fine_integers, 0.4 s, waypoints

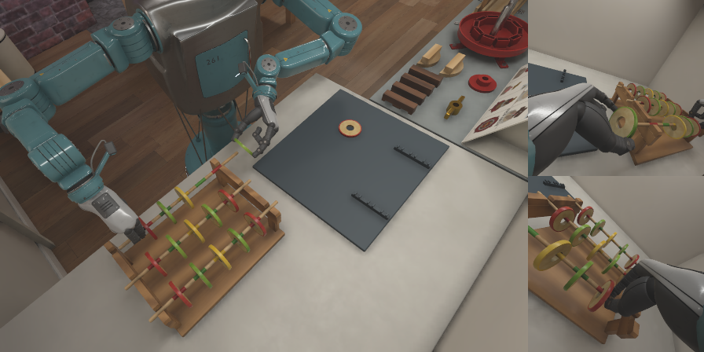R 551 -491 104, 0 0 -100, 99 13 0, 0, tips 16 36 125, 17 54 126, 6 45 67. L 510 -164 103, 11 -91 -39, -99 -12 0, 41, tips 15 -8 124, 15 -85 125, 7 -44 66. Base. Camera 979 -421 742, -47 30 -83, 62 78 -7
55120,-49105,10373,-20744,-23586,-6,0,1567,3577,12454,1667,5408,12570,648,4452,6674,51004,-16448,10293,16082,-14183,10596,4106,1502,-837,12439,1541,-8465,12542,660,-4422,6638,0,0,0

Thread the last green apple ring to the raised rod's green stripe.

55110,-49077,10418,-20743,-23588,-7,20,1597,4230,12256,1753,4853,12409,649,4452,6662,51290,-19687,10011,15599,-13319,11616,2614,1594,-1392,12438,1492,-7997,12540,661,-4423,6628,14,-8,-2
